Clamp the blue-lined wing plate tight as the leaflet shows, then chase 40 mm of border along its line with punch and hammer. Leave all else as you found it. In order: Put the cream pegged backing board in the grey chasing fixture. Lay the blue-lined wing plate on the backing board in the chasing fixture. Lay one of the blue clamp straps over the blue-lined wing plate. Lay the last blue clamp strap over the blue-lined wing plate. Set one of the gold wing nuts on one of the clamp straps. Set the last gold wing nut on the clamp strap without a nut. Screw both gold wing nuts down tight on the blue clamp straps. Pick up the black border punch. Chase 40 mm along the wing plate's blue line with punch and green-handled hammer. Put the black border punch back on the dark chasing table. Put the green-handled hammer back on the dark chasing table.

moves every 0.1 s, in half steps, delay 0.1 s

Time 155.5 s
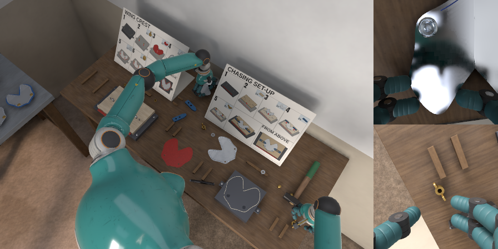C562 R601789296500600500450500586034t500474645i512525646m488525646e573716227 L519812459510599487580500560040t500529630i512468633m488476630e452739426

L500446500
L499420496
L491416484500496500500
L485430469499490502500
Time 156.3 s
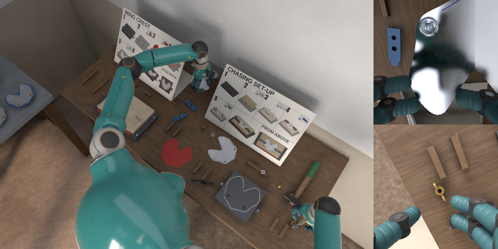C562 R601789296500600500450500586034t500474645i512525646m488525646e573716227 L514790450510599489570501572040t500529630i512468633m488476630e439726430

L460496439497462503500
L455498444497462503500
L449500452497462505500
L442500458499464504500
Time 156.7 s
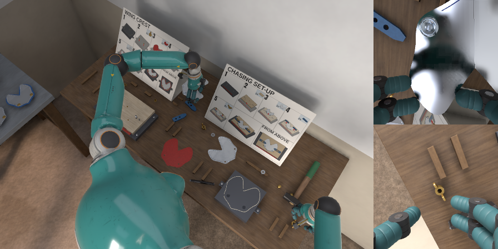C562 R601789296500600500450500586034t500474645i512525646m488525646e573716227 L506790437510599492546503589040t500529630i512468633m488476630e427722430

L437500468499464502500
L436500479499462502500
L431500491497462503500
L429498499499464502500
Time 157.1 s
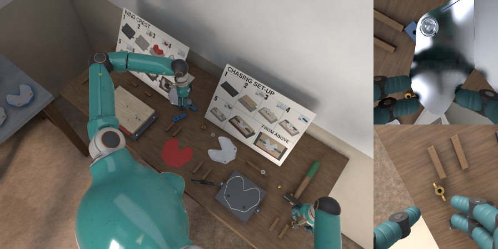C562 R601789296500600500450500586034t500474645i512525646m488525646e573716227 L492790429510599495519504598040t500529630i512468633m488476630e413717429

L428500504499464502500
L426500504499464502500
L426500504499462502500
L426500504499462502500
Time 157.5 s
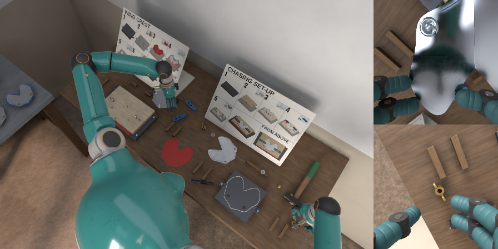C562 R601789296500600500450500586034t500474645i512525646m488525646e573716227 L476790430510599497491504599040t500529630i512468633m488476630e399711424

L426500504499464502500
L426500504499464502500
L428500504498464501500
L426500504500462500500t500495499i500510497
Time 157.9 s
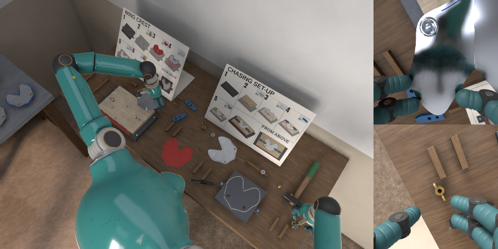C562 R601789296500600500450500586034t500474645i512525646m488525646e573716227 L460790431509600499463505593040t500529630i512468633m488476630e387704416

L426500504501462502500e456472454
L427502506500466500500
L423510506500480500500
L420522504499492502500
